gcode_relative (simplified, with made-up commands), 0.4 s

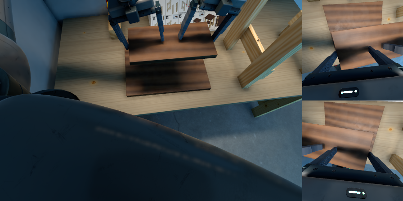R 582 26 271, -10 18 -98, 46 -87 -20, 128. L 485 207 269, 10 -18 -98, 47 -86 21, 128. Base. Head 22 68. Camera 110 24 705, 34 14 -93, 38 -92 0

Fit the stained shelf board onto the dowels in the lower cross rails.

T1 G91 G1 X-4.2 Y-24.7 Z86.5 A0.0 B-0.3 C0.7 S128.0
T2 G91 G1 X-4.7 Y-26.2 Z86.0 A0.2 B0.1 C0.7 S128.0
